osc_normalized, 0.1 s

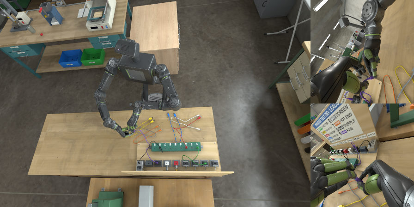R 541 73 133, -48 74 -48, 88 41 -25, 0, tips 16 37 124, 16 57 125, 7 45 63, -11 43 56, -22 42 51. L 525 91 174, 43 18 -88, -84 45 -32, 24, tips 15 -28 124, 24 -67 125, 6 -66 125, -10 -40 66, -21 -39 59. Base. Camera 818 578 1492, -38 -26 -89, -29 95 -15

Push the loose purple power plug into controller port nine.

[0.000, 0.000, 0.000, 0.000, 0.000, 0.000, 1.00, -0.013, 0.000, -0.006, 0.000, 0.000, 0.000, 0.000, 0.000, 0.000, 0.000, 0.000, 0.000, 0.000, 0.000, 0.000, 0.016, -0.001, -0.026, -0.014, -0.005, 0.000, 0.50, 0.000, 0.000, 0.000, 0.000, 0.000, 0.000, 0.000, 0.000, 0.000, 0.000, 0.000, 0.000, 0.000, 0.000, 0.000, 0.000, 0.000, 0.000]
